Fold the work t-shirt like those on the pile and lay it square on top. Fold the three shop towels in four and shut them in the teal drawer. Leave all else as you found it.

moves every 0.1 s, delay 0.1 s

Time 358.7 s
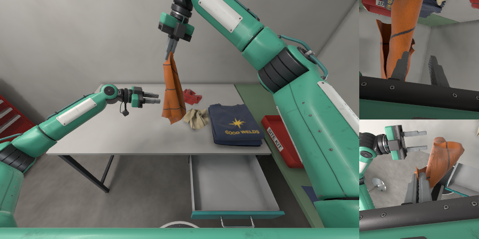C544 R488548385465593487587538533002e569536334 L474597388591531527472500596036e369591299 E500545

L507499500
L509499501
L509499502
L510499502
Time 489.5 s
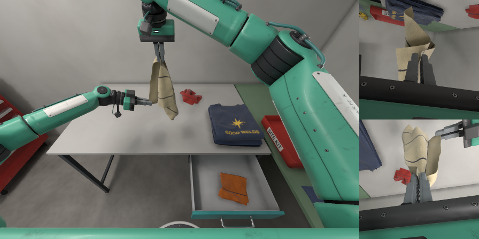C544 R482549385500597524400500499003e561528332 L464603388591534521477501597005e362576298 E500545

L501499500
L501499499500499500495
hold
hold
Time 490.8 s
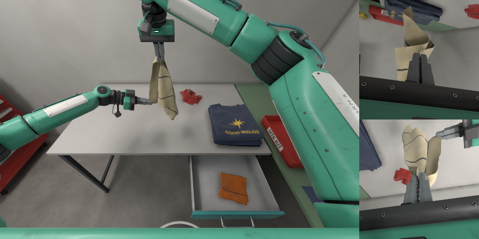C544 R482549385500597524400500499003e560528333 L464603388591534522476501597002e362576298 E500545

hold
R501500498501500500500 L498496499500501503500
R501501497502499501500 L495493500500502505500
R501501497502498501500 L492491500500503507500
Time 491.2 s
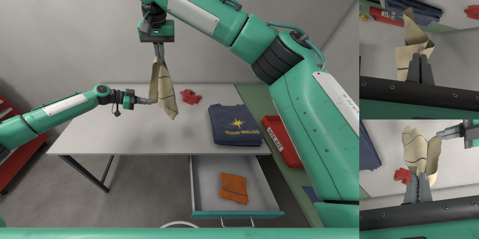C544 R482550385499597525400500499003e561528332 L463602388591536521477500597002e362576298 E500545

R501502497502497502500 L490490500499504509500
R500503497503496502500 L488486500499504511500
R500503497503496503500e508503501 L487485500499505513500
R499504497504495503500 L485483500499506515500
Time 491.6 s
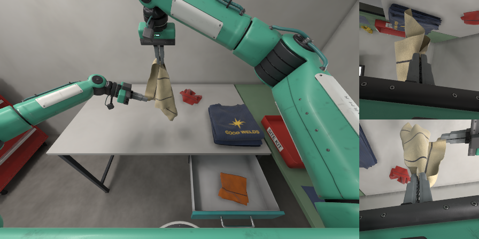C544 R482551384496596529400497494003e564530333 L458597389586549516483498598002e362569300 E500545

R499505496504495503500 L485484500498506515500e508473512
R499506496504495503500 L485483501499505515500
R499505497504494503500 L485483501499505515500
R498506497504494504500 L487484500499506516500
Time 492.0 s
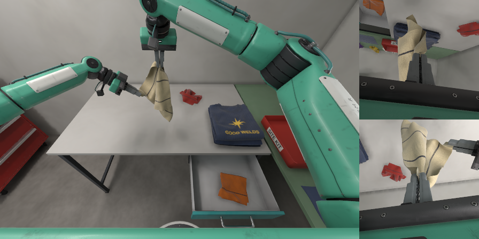C544 R481554383489594534401494486003e568532333 L450591390574567508491497600002e364558303 E500545

R498506496504494504500 L488485499498506516500
R498506496504494503500 L490486499498506515500
R498506497505495503500 L491485499499506515500
R498507497504495503500 L492486499501507514500
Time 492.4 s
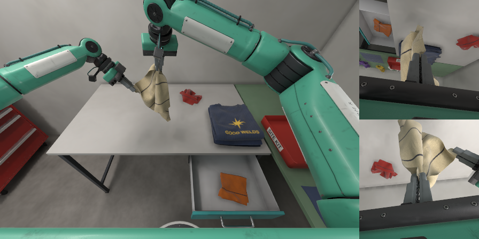C544 R479557383481591538403490477003e573536334 L445585390557582501500499600002e368549307 E500545

R498507496504494503500 L494485500502508514500
R498507496504494504500 L495486500503509513500e514481508
R499507497504495504500 L496486500504510512500
R499507497504495503500 L496486500505510512500
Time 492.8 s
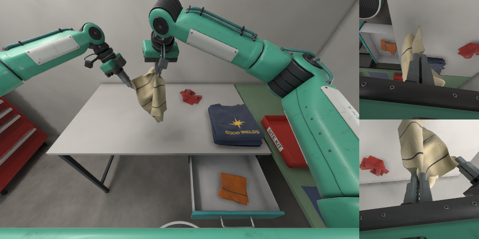C544 R478560382474587541406487468003e577540334 L441579390540592498512497599002e373541311 E500545

R497507497505494503500 L496486500505510512500
R497508497505494503500 L496486501505510512500
R498508497504494503500 L497486501505510512500
R498508497504494504500 L497486501505510512500
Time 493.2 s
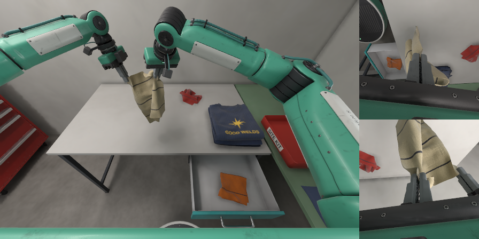C544 R476564381467583545410486459003e580545334 L439573391523597500528494596002e377534313 E500545

R497508497504495504500 L497487501504510512500
R497508497504495503500 L497487501504511512500
R496509497504494503500e507509499 L497488501505510512500
R496510497505494504500e508511499 L496488501505510512500e510487502
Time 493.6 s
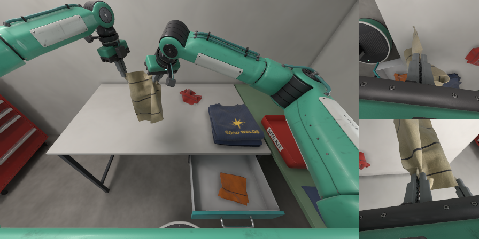C544 R474568380459578546414484451003e583550334 L437568392506600504543494590002e382529314 E500545

R497509497505495504500 L497488501505510512500e510486502
R497509497504495503500 L498488501505510512500e510487502
R497510497504494503500 L497490501505510512500
R496511497504494503500 L496490501505511511500
